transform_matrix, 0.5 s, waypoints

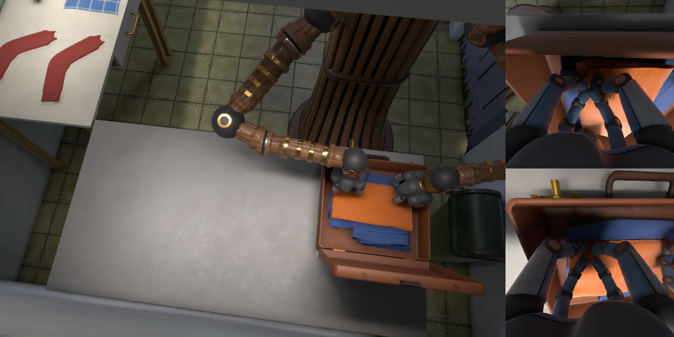R 471 -59 76, -8 14 -99, 71 70 4, 26, tips 0 -24 178, 20 0 178, 0 21 176, -21 0 176. L 483 142 58, -10 -14 -99, 70 70 -17, 5, tips 0 14 175, 15 -2 175, -2 -10 173, -6 2 170. Base. Camera 952 -327 1477, -33 -6 -94, -13 99 -2
right matrix: -0.700 0.710 -0.079 0.471 0.698 0.703 0.137 -0.059 0.153 0.041 -0.987 0.076; gripper: 0.026; thumb: 0.000 -0.024 0.178; index: 0.020 0.000 0.178; middle: 0.000 0.021 0.176; ring: -0.021 0.000 0.176
left matrix: -0.709 0.698 -0.101 0.483 0.704 0.696 -0.140 0.142 -0.027 -0.170 -0.985 0.058; gripper: 0.005; thumb: 0.000 0.014 0.175; index: 0.015 -0.002 0.175; middle: -0.002 -0.010 0.173; ring: -0.006 0.002 0.170
base: 0.000 0.000 0.000

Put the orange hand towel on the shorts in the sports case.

right matrix: -0.704 0.708 -0.048 0.471 0.698 0.703 0.137 -0.059 0.131 0.063 -0.989 0.085; gripper: 0.061; thumb: 0.000 -0.040 0.180; index: 0.040 0.000 0.179; middle: 0.000 0.041 0.179; ring: -0.040 0.000 0.179
left matrix: -0.710 0.697 -0.101 0.483 0.704 0.696 -0.140 0.141 -0.027 -0.170 -0.985 0.061; gripper: 0.000; thumb: 0.000 -0.002 0.165; index: -0.011 0.000 0.158; middle: 0.000 0.012 0.158; ring: 0.010 0.000 0.159
